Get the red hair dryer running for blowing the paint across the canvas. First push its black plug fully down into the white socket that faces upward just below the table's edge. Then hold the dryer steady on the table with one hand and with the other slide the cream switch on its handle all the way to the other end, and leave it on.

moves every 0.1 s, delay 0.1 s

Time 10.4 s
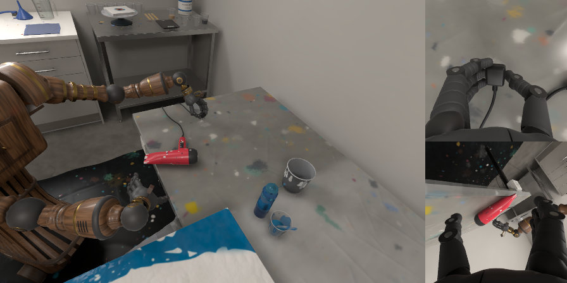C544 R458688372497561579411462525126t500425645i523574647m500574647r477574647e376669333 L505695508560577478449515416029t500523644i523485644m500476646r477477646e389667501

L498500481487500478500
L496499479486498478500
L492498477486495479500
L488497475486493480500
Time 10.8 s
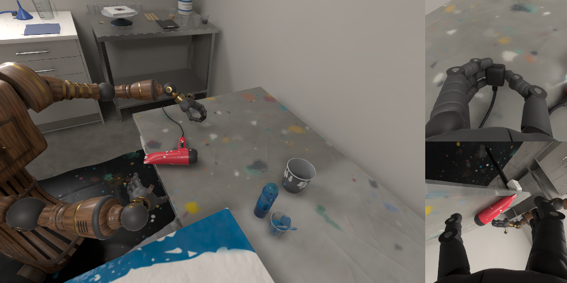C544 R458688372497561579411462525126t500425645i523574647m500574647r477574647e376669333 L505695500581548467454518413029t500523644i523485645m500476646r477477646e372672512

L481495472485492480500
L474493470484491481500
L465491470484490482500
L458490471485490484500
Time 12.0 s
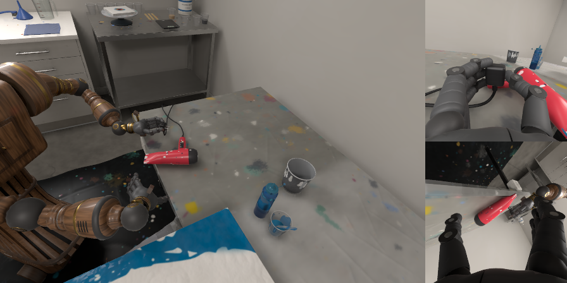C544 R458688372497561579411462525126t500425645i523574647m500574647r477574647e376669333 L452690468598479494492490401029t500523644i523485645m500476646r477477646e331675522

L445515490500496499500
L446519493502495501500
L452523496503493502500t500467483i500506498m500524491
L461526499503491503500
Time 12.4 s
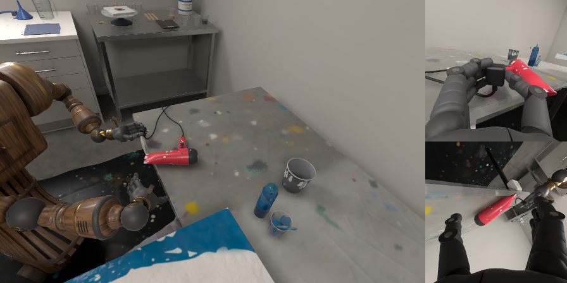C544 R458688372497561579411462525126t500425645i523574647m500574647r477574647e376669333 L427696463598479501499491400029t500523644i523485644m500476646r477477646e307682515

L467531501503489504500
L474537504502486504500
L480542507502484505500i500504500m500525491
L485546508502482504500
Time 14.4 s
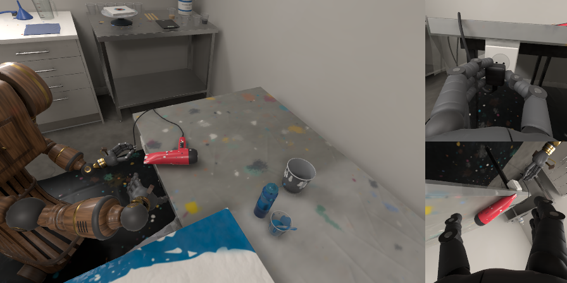C544 R458688372497561579411462525126t500425645i523574647m500574647r477574647e376669333 L407738470581482556557500418029t500523644i523486645m500476646r477477646e287708460

hold
hold
hold
hold
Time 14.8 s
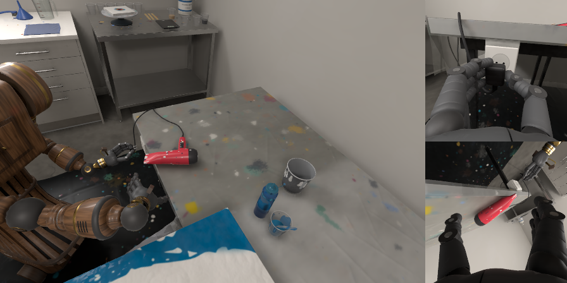C544 R458688372497561579411462525126t500425645i523574647m500574647r477574647e376669333 L407738470581482556557500418029t500523644i523486645m500476646r477477646e287708460

hold
hold
hold
hold
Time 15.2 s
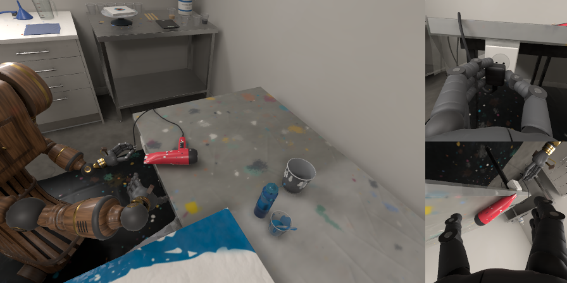C544 R458688372497561579411462525126t500425645i523574647m500574647r477574647e376669333 L407738470581482556557500418029t500523644i523486645m500476646r477477646e287708460

hold
hold
hold
Lt500467484i500503499m500526490r500525490
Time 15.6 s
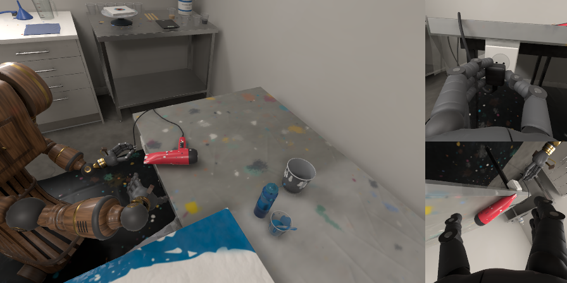C544 R458688372497561579411462525126t500425645i523574647m500574647r477574647e376669333 L407738470581482556557500418029t500523644i523486645m500476646r477477646e287708460

hold
hold
hold
hold
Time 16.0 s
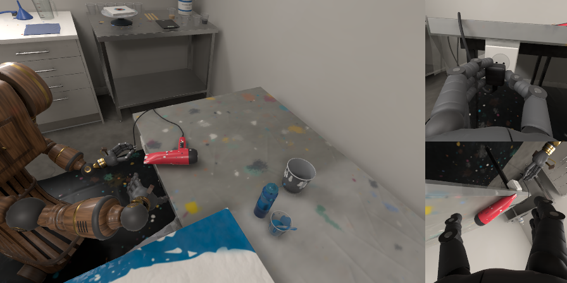C544 R458688372497561579411462525126t500425645i523574647m500574647r477574647e376669333 L407738470581482556557500418029t500523644i523486645m500476646r477477646e287708460

hold
L506498501498499504500
L511496502497499508500
L512495503497499509500
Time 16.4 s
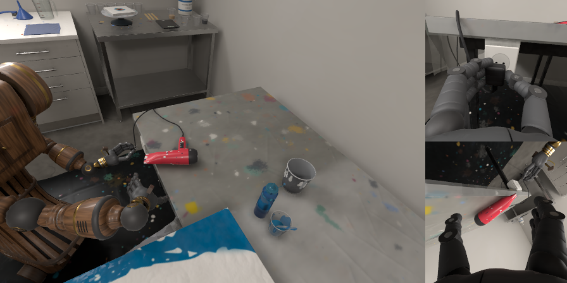C544 R458688372497561579411462525126t500425645i523574647m500574647r477574647e376669333 L409737471581486557558501418029t500523644i523486645m500476646r477477646e287708460

L511496503498499508500
L508497501498500506500
L505498500498500504500
hold
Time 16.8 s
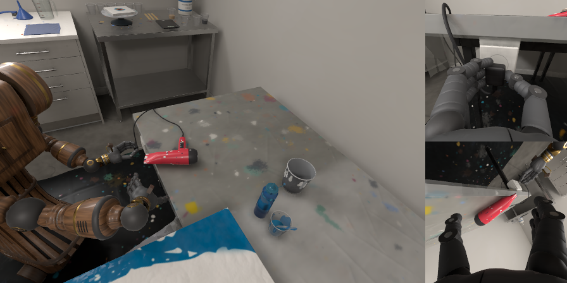C544 R458688372497561579411462525126t500425645i523574647m500574647r477574647e376669333 L413736472581497558558504419029t500523644i523486645m500476646r477477646e289708463

L501499500
L500500500500500500500
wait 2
L501499501t500468484i500502500r500525489
L502498503
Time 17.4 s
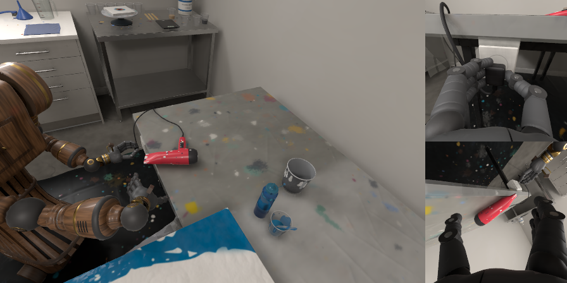C544 R458688372497561579411462525126t500425645i523574647m500574647r477574647e376669333 L413736472581498558558504419029t500523644i523486645m500476646r477477646e289709463

L502498503
L503499502
L504499502
L505500502
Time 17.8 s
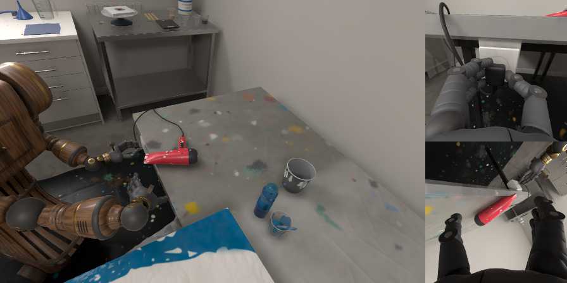C544 R458688372497561579411462525126t500425645i523574647m500574647r477574647e376669333 L414736473581498558558504419029t500523644i523486645m500476646r477477646e290709464

L506500503
L507500503
L508500504
L510500505
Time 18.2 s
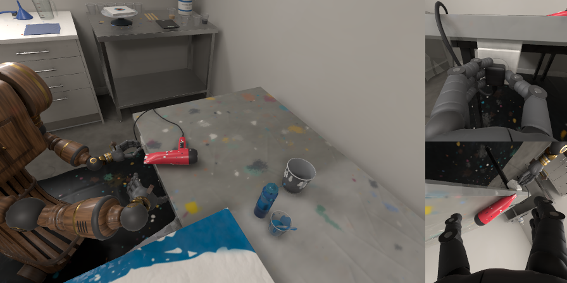C544 R458687372497561579411462525126t500425645i523574647m500574647r477574647e376669333 L416736474581498558558505419029t500523644i523486645m500476646r477477646e292709466

L512500506
L511500505t500466482i500511494m500522493r500520493
L513500506
R501501501500500500500 L514500507
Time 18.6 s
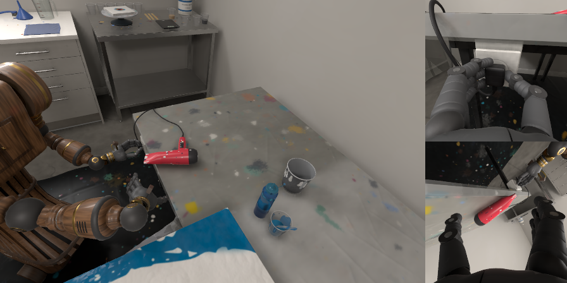C544 R457687372497561579411462525126t500425645i523574647m500574647r477574647e376669333 L418736475581498558558505419029t500522643i523486645m500475646r477476646e294710467

L513499507
Lt500469484i500508497
R501501501500500500500
hold
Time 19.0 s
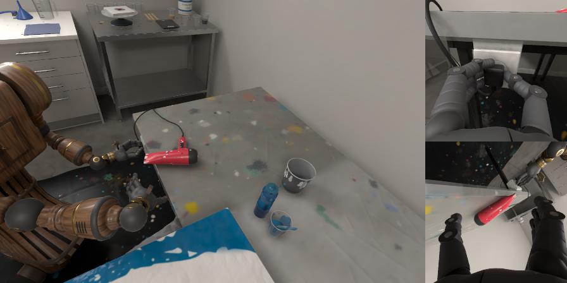C544 R457687372497561580411463525126t500425645i523574647m500574647r477574647e376669333 L419736475581499558558505419029t500521642i523489643m500474646r477475646e295710468

L509499506
R502500502 L506499505
L502499503
L499499501
L497499500
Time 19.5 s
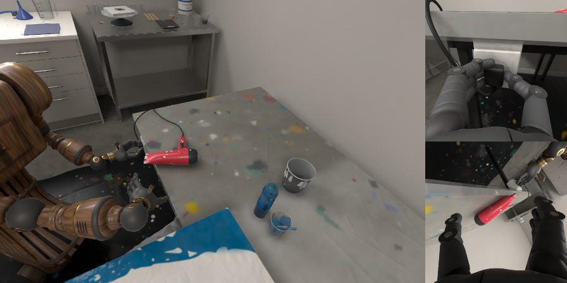C544 R458688372497561580411462525126t500425645i523574647m500574647r477574647e376669333 L419736475581499558558505419029t500521642i523489643m500474646r477475646e295710468

L496499500
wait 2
L497500500t500483493i500503498m500512497r500511497
Lt500499500i500499500m500500501r500500501
L496500499t500501500i500498500m500499500r500499500
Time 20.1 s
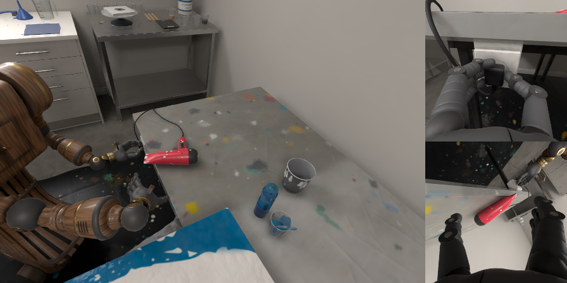C544 R458688372497561580411462525126t500425645i523574647m500574647r477574647e376669333 L419736475581498558558505419030t500522643i523489643m500474647r477475646e294710468

L491498496500500500500t500502500i500497500m500497500r500497500
L477493486502503502500t500503499i500496500m500496499r500496499
L466484475506506504500t500508501i500485502m500492500r500492500
R499499499 L478468473511512505500t500518501i500474503m500485499r500484500
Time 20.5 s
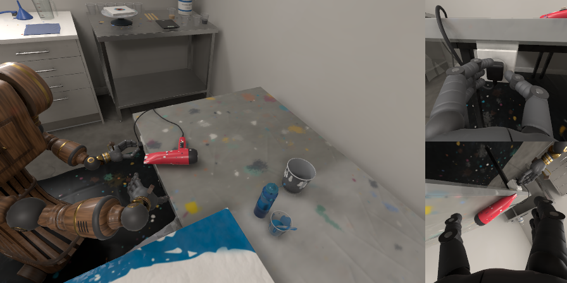C544 R458688372497561579411462525126t500425645i523574647m500574647r477574647e376669333 L412734471583499556555508417037t500525643i523486643m500470647r477471646e289708465

L498457476516517504500t500525502i500469503m500479500r500478500
L514455479518519501500t500530501i500467502m500475500r500473500
L522456480518520498500t500528501i500473501m500477500r500475500
L527459478518520495500i500480500r500485500
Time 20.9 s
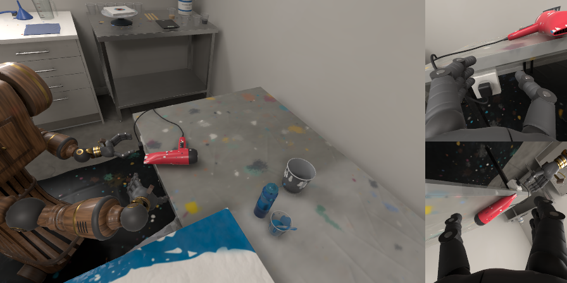C544 R458688372497561580411462525126t500425645i523574647m500574647r477574647e376669333 L414715459594493532533531411085t500550645i523452647m500447647r477447647e279701467

L530463476517520493500t500512499
L533466476515521492500
L535468475515521492500i500498499
L536469474516521492500
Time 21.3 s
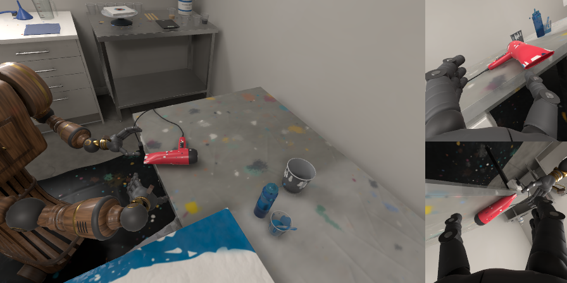C544 R458688372497561580411462525126t500425645i523574647m500574647r477574647e376669333 L428699449598480498509552415110t500564645i523437647m500436647r477436647e294700489

L537470474516520492500
L538472475517519494500i500499500
L539472476518519495500
L538473479520518496500
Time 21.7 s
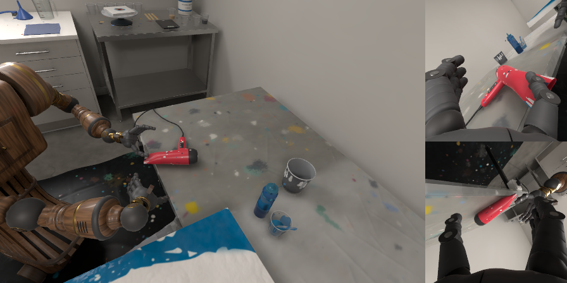C544 R458688372497561580411462525126t500425645i523574647m500574647r477574647e376669333 L445686437589476462491573432111t500565645i523436647m500436647r477436647e321694508

L537475482521516498500
L534477486522514500500
L531479490522512500500
L527483494523511501500
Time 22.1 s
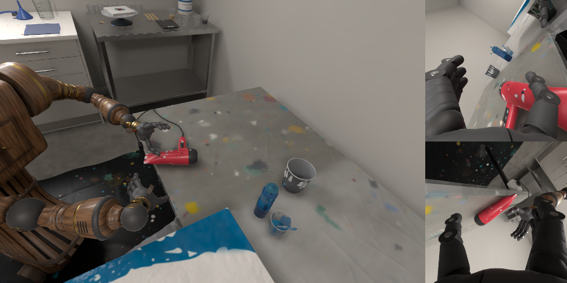C544 R458688372497561579411462525126t500425645i523574647m500574647r477574647e376669333 L462675429577492437479591463112t500566645i523436647m500436647r477436647e345681517

L524488498525509502500
L520492502526508503500
L516496504526508503500
L511500505525509502500
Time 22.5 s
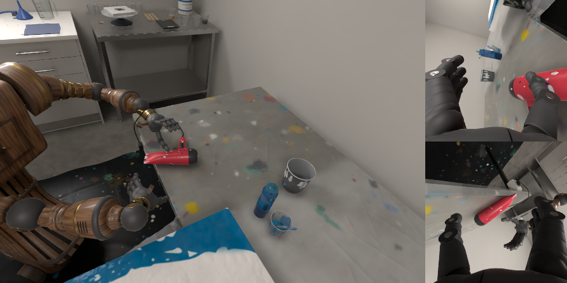C544 R458688372497561579411462525126t500425645i523574647m500574647r477574647e376669333 L472671429567521429472596503112t500566645i523436647m500436647r477436647e360675516

L509503506525509501500
L508506506525510501500
L509509505525511500500
L511511505525511500500
